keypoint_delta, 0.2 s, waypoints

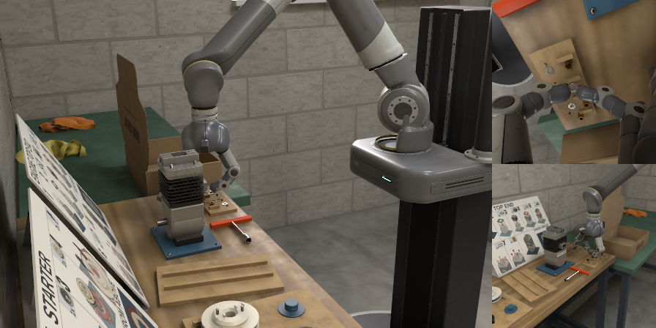R -102 472 1178, 0 100 0, -100 0 0, 6, tips 0 -16 158, 30 107 170, 0 13 160, -30 107 170. Base. Camera 1364, -1 33 95, 100 2 0

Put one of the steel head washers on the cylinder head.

R500490500494500500506500500t500503499i500494503m500494498r500493504
